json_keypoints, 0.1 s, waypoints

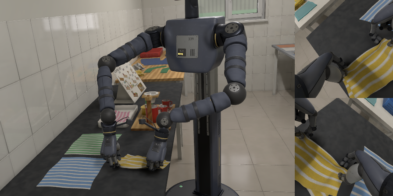R 573 -152 31, -34 -4 -94, 87 36 -33, 25, tips 15 27 125, 24 66 125, 6 67 125, -10 40 66, -21 39 59. L 530 20 33, -31 -22 -92, -94 -8 34, 0, tips 17 -43 122, 22 -57 125, 8 -54 124, -10 -43 56, -22 -42 51. Base. Camera 1423 658 706, -77 -55 -31, -56 83 -8
{"right": {"points": [614.4, -147.2, 144.1, 553.9, -160.3, 38.9, 592.9, -144.3, 24.0], "thumb": [15.4, 26.8, 124.5], "index": [23.6, 66.4, 125.0], "middle": [6.4, 66.6, 125.2], "ring": [-10.1, 40.3, 65.7], "little": [-21.2, 38.8, 59.2]}, "left": {"points": [568.1, 46.6, 144.3, 521.0, 19.7, 36.8, 539.8, 21.3, 30.1], "thumb": [16.5, -42.7, 122.2], "index": [21.9, -56.7, 125.2], "middle": [7.8, -54.2, 123.7], "ring": [-10.1, -43.3, 55.8], "little": [-21.9, -41.5, 51.1]}, "base": [0.0, 0.0, 0.000]}

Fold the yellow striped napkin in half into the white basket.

{"right": {"points": [621.4, -148.5, 154.1, 558.7, -162.6, 49.8, 602.0, -144.7, 33.2], "thumb": [15.4, 23.8, 124.5], "index": [23.6, 69.5, 125.1], "middle": [6.4, 69.8, 125.1], "ring": [-10.1, 39.7, 65.6], "little": [-20.9, 38.9, 59.3]}, "left": {"points": [566.7, 46.8, 144.5, 520.9, 19.8, 36.5, 539.7, 21.5, 29.9], "thumb": [19.3, -67.8, 109.1], "index": [20.0, -40.5, 118.2], "middle": [5.4, -43.4, 117.3], "ring": [-10.4, -43.0, 55.6], "little": [-21.4, -41.5, 51.2]}}
